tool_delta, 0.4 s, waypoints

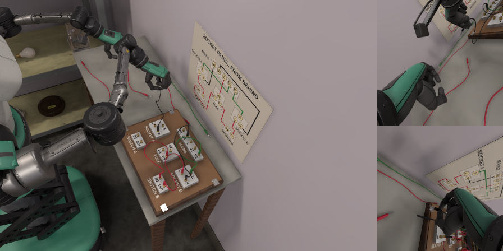R -31 788 710, 13 92 -36, 98 -7 16, 0, tips 18 37 106, 19 54 108, 7 45 62, -10 43 56, -22 41 51. L -213 797 887, 14 99 1, -99 14 -6, 6, tips 18 -31 106, 18 -61 107, 6 -44 74, -10 -40 66, -21 -39 59. Base. Camera 900, 8 82 57, 99 -10 0

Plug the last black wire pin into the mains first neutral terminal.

R361571542490454479500t501506497i501494497m500500500r500499500l500500500 L647492538518500500499t500499500i500499500m500500501r500500501l501500501 B500500500
